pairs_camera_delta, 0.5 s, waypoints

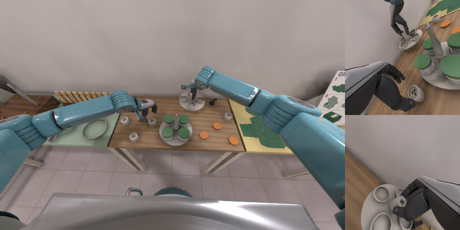R 121 -117 683, 0 60 80, 4 -80 60, 23, tips 16 28 124, 18 67 125, 2 63 124. L -122 3 630, 0 60 80, -50 69 -52, 56, tips 15 -11 124, 21 -82 126, 4 -83 125. Base. Head 2 53. Camera 1372, 0 -60 -80

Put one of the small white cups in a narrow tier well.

R: position x=-37 y=-2 z=-110 rotation rx=-0.2 ry=+0.0 rz=+0.0 grip=-14 thumb thumb_x=+0 thumb_y=+26 thumb_z=-9 index index_x=+2 index_y=-20 index_z=-7 middle middle_x=+2 middle_y=-7 middle_z=-2 | L: position x=+1 y=+10 z=+14 rotation rx=-0.1 ry=+0.7 rz=+0.8 grip=+1 thumb thumb_x=+0 thumb_y=+0 thumb_z=+0 index index_x=+0 index_y=-1 index_z=+0 middle middle_x=+0 middle_y=+0 middle_z=+0
